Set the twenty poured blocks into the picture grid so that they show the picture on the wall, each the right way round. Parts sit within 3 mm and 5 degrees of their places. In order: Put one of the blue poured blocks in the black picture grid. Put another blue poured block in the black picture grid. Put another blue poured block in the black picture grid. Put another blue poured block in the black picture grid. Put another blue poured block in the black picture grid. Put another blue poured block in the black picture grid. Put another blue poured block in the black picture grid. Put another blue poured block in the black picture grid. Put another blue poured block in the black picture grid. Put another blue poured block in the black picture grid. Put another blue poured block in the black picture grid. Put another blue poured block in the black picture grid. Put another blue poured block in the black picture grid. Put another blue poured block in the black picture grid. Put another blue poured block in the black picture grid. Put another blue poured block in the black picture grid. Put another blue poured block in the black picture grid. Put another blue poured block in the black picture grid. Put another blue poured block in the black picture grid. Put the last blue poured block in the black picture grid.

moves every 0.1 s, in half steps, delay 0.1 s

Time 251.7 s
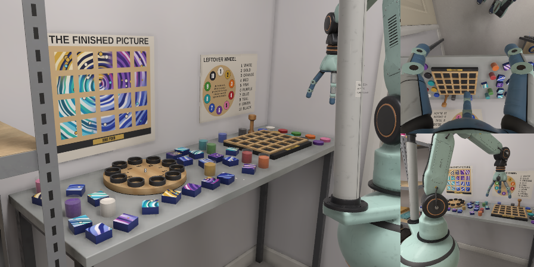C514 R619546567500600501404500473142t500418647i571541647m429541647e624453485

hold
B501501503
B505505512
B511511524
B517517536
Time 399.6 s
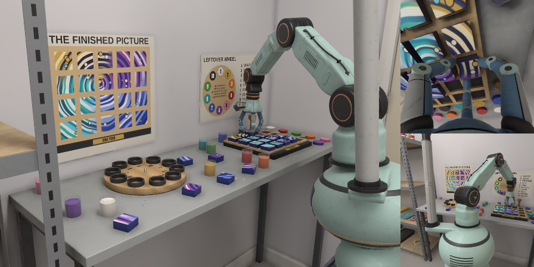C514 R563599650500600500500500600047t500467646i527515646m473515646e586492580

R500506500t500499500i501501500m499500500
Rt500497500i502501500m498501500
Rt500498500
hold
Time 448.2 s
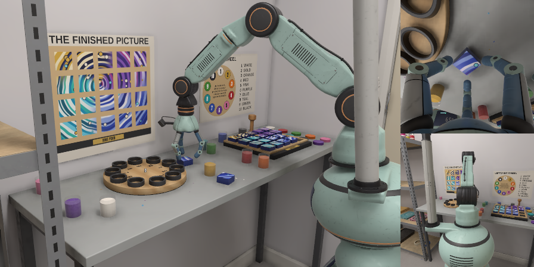C514 R490603568500600500560500580060t500462646i533519646m467519646e551485540

R502514500t500506500i496497500m504498500
Rt500503499i495497499m505497499
Rt500503498i493496497m507496497
Ri493497498m507496498
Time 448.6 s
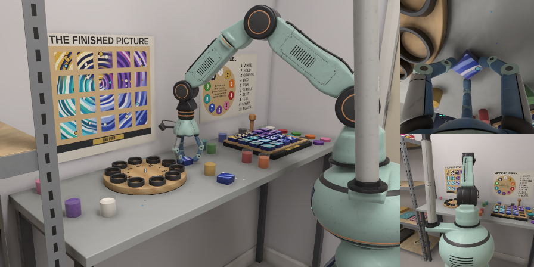C514 R491605567500600500560500580049t500468646i529516646m472516646e551486540

Rt500505499i492497498m508496498
R500498500
R500484500
R500464502
R510442508500490500500
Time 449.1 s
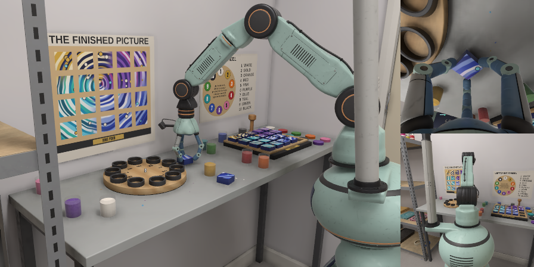C514 R491601568500600500560500580048t500469646i528516646m472516646e552484540

R524430518500478500500
R547446534498458500500
R568472550498440500500i492497498m508498498
R585490564500428502500i491498498m508499498
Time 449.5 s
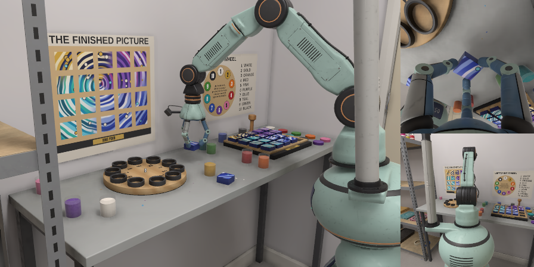C514 R500590575500600500533501594045t500472646i528515646m472514646e561476541

R595498572500422502500t500501500
R601500575500420500500
R601500575500418500500i492498498m509500498
R599500575500418500500
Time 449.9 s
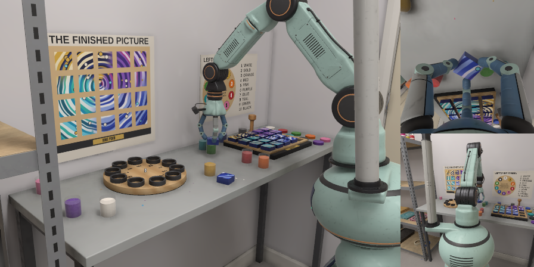C514 R522590591498600499475500597045t500472646i528515646m472514646e572471546

R599500575500418500500
R602500577502418500500
R601500575502418500500i491499498m508499498
R599500575502418500500
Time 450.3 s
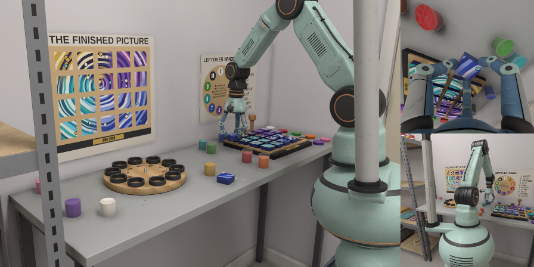C514 R544590607498600499424499565045t500472646i528515646m473515646e581470553

R600502577502418500500t500500499
R600502577502418500500t500499500
R599500575500418500500t500502499i493497498m507497498
R599500575502418500500
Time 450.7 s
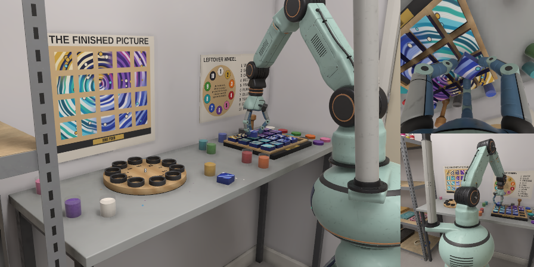C514 R563590621498600499401498517046t500471645i528515646m473515646e587471559

R600502577502416502500
R600500577502418502500t500501500i492497498
R599500575502418502500
R594502570502420500500
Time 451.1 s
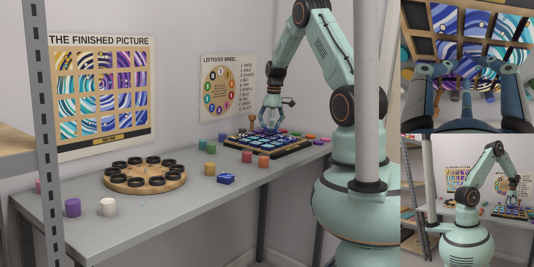C514 R588590640498600499414497449045t500472645i528515646m472514646e599477571

R585504564502426500500i492498498
R564512549502442500500
R543520535502458500500m507499498
R522526518502478500500
